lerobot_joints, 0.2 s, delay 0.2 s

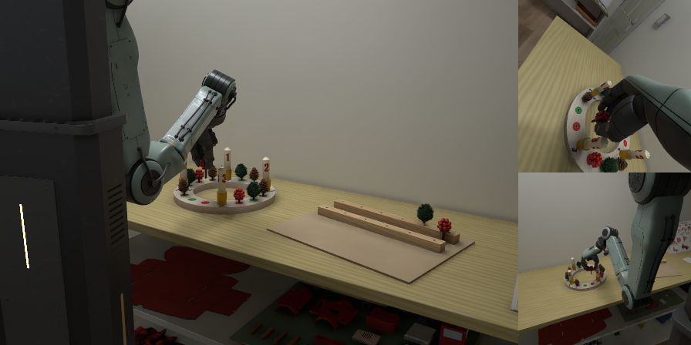R joints 18 3 124 31 -99 -55, 522 -30 147, 15 -9 -98, 68 73 4, 25, tips 20 34 149, 31 78 150, 8 79 150, -13 51 67. Torso joints 647. Base. Camera -813 -559 506, 93 26 -26, 27 -96 1
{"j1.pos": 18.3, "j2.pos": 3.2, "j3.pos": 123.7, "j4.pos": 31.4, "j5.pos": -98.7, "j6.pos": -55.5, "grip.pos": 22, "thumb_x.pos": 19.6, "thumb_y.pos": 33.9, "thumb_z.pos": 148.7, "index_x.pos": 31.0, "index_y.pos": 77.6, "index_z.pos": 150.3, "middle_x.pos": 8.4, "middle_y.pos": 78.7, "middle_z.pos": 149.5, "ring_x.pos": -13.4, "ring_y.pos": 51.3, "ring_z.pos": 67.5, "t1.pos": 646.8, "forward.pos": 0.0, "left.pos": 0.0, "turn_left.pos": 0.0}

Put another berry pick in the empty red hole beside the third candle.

{"j1.pos": 18.5, "j2.pos": 0.0, "j3.pos": 119.2, "j4.pos": 31.2, "j5.pos": -91.8, "j6.pos": -59.6, "grip.pos": 9, "thumb_x.pos": 20.4, "thumb_y.pos": 43.7, "thumb_z.pos": 146.4, "index_x.pos": 30.2, "index_y.pos": 71.7, "index_z.pos": 148.9, "middle_x.pos": 8.3, "middle_y.pos": 74.7, "middle_z.pos": 148.0, "ring_x.pos": -13.4, "ring_y.pos": 50.5, "ring_z.pos": 68.0, "t1.pos": 646.9, "forward.pos": 0.0, "left.pos": 0.0, "turn_left.pos": 0.0}
